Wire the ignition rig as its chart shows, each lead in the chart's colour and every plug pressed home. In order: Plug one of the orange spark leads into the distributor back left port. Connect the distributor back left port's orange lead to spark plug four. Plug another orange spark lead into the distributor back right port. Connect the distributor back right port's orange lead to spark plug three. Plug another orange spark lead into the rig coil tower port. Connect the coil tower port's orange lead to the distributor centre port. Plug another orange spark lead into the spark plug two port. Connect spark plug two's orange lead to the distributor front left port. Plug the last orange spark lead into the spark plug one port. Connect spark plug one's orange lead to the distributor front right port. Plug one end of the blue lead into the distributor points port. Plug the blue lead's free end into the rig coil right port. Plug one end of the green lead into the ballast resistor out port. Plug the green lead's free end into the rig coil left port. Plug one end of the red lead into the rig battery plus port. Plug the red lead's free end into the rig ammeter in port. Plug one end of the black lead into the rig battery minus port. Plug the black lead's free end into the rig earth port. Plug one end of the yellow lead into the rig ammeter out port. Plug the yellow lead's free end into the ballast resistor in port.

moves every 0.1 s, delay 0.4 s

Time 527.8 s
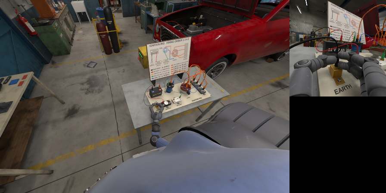C552 R530706393510491599599492490002t500485660i515509660m485511660e602679243

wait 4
R500501499
R500503499
R500505498t500519487m500485492e502500503
R500505498i500495498m500482491
R500506498
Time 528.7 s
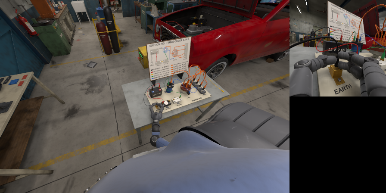C552 R530706393510491599599492490002t500485660i515509660m485511660e602679243

R501507498
hold
R500507497
hold
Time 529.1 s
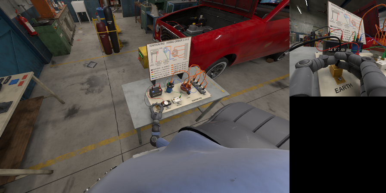C552 R530707393510491599599492490000t500488659i515500655m485512661e602679244

hold
Rt500518488i500494497
hold
hold
R501506498
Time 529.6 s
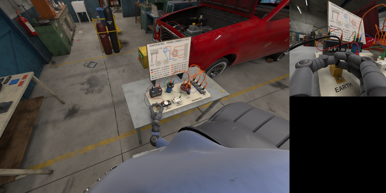C552 R530707394510491599599492489000t500488660i515500656m485512662e602679245

R501505498t500513492i500496498m500486493
R501502499t500504497i500499499m500496498
R500499499t500499500i500501500m500501500
R500498499t500498500i500502500m500503500
Rt500497499i500504500m500504500
Rt500496499i500506500m500505500
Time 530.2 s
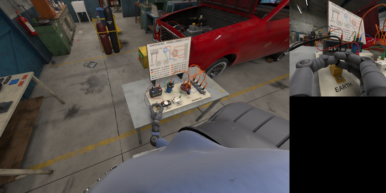C552 R530707394510491599599491490000t500488660i515500656m485512662e602679245

R500498499500500499500t500490499i500515502m500511499
R500495499498500493500t500493499i500515503m500511498
R499492500497500486500t500496499
R499491501496500483500i500506502m500500499
